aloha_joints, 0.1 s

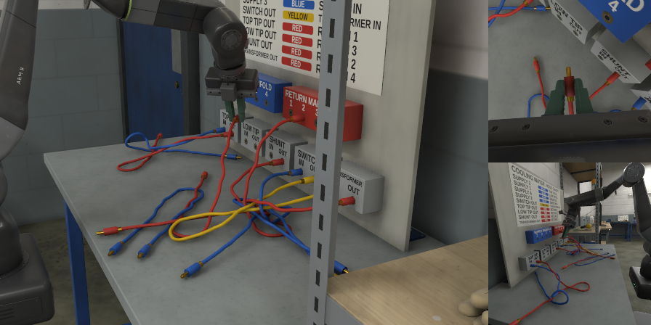R joints 0 29 71 22 64 -57, 631 15 189, 29 34 -89, 76 -65 0, 13. Torso joints 366. Base. Camera 60 -1128 498, 44 84 -31, 89 -46 1
[0.002, 0.503, 1.244, 0.391, 1.111, -0.988, 0.12, 0.366, 0.000, 0.000, 0.000]

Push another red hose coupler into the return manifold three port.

[0.027, 0.456, 1.166, 0.350, 1.205, -0.872, 0.00, 0.366, 0.000, 0.000, 0.000]
